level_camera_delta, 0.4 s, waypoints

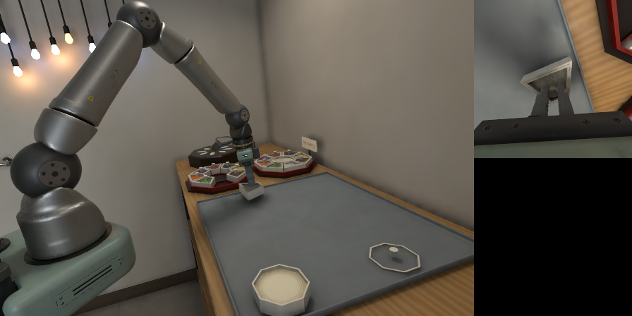R 9 321 854, 9 100 0, 3 0 100, 14. Camera 1208, -3 26 96, 99 12 0

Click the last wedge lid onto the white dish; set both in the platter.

R495463508500490500486
